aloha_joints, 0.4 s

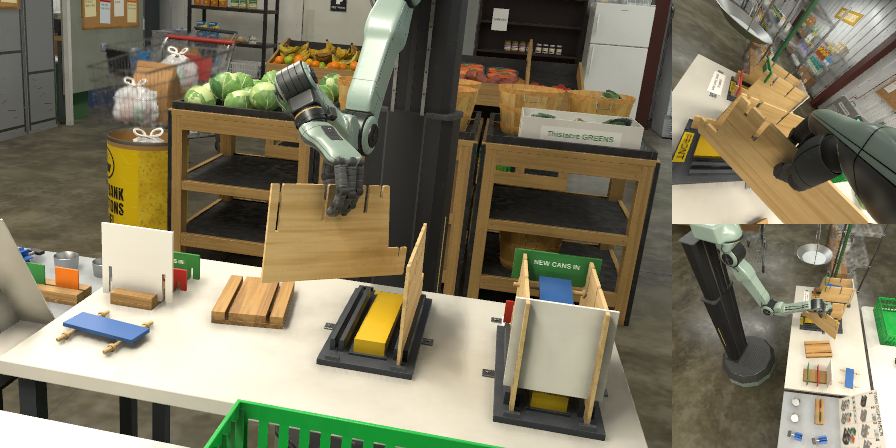R joints -2 25 96 36 -98 -60, 639 149 232, 11 3 -99, 29 96 6, 0, tips 21 50 148, 27 71 148, 4 66 149, -16 78 146. Torso joints 751. Base. Camera 1909 780 624, -86 -42 -29, -46 88 7
[-0.037, 0.430, 1.680, 0.636, -1.717, -1.043, 0.00, 0.021, 0.050, 0.148, 0.027, 0.071, 0.148, 0.004, 0.066, 0.149, -0.016, 0.078, 0.146, 0.751, 0.000, 0.000, 0.000]

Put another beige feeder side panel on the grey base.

[-0.083, 0.581, 1.435, 0.691, -1.821, -1.267, 0.00, 0.025, 0.079, 0.134, 0.027, 0.056, 0.142, 0.006, 0.053, 0.143, -0.016, 0.078, 0.146, 0.751, 0.000, 0.000, 0.000]
